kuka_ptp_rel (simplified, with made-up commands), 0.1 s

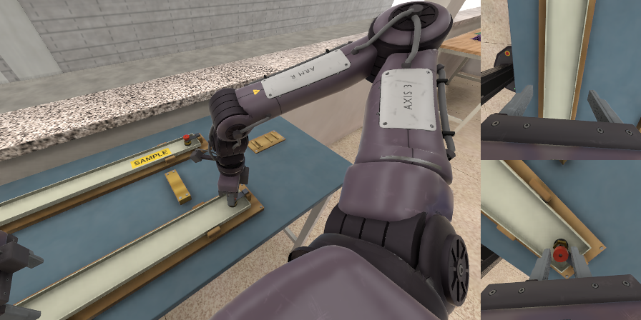R joints -41 126 38 129 -67 15 114, 377 -251 54, 0 0 -100, 67 -74 0, 33. L joints 129 41 -120 117 -75 24 64, 430 176 114, 0 0 -100, 99 -12 0, 92. Torso joints 770. Base. Camera 117 -54 525, 53 -47 -70, -66 -75 0

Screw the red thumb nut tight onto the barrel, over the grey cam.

R: PTP_REL {A1 0.86, A2 0.59, A3 -1.19, A4 0.04, A5 0.90, A6 0.36, A7 -11.78}
